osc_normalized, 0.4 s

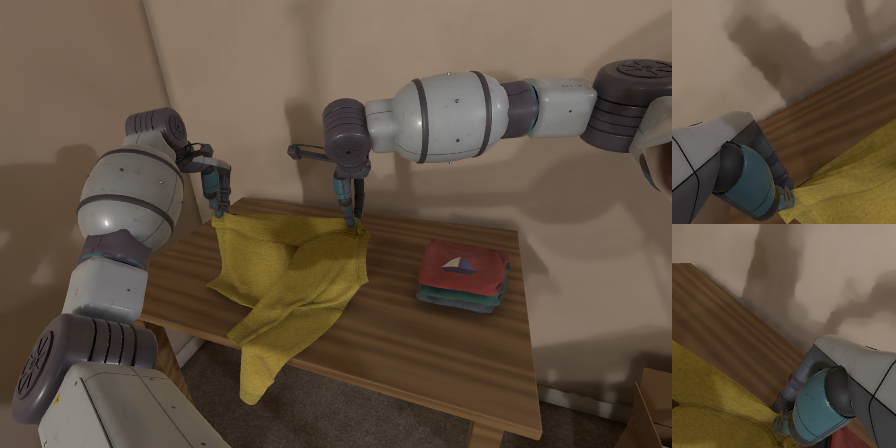R 819 21 183, -1 1 -100, 87 -49 -1, 0, tips 19 45 154, 29 62 155, 6 63 154. L 983 307 184, 0 -1 -100, -87 50 0, 0, tips 19 -46 154, 26 -62 154, 6 -62 154. Base. Camera 140 238 551, 85 -23 -48, -29 -96 -5

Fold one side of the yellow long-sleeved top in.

[0.121, -0.144, -0.256, 0.000, 0.006, -0.022, 1.00, 0.000, 0.000, 0.000, 0.000, 0.000, 0.000, 0.000, 0.000, 0.000, 0.146, -0.168, -0.249, -0.001, -0.007, -0.014, 1.00, 0.000, 0.000, 0.000, 0.000, 0.000, 0.000, 0.000, 0.000, 0.000, 0.000, 0.000, 0.000]
